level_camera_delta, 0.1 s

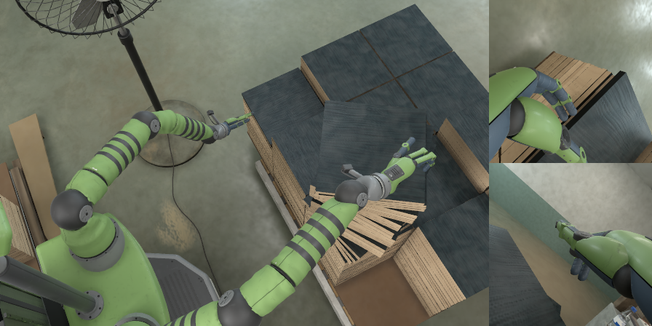R 345 1312 518, 50 86 15, 71 -50 50, 0, tips 73 112 91, 22 80 122, 5 84 130. L -136 1993 1094, 86 17 49, 32 -92 -24, 70, tips 15 2 145, 23 -83 144, 6 -83 144. Camera 2505, -7 91 40, 100 8 0

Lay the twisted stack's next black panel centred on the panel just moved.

R532548508504499494500t500500500i500500499m500500500 L496442460499502502502t500501500i500499500m500499500
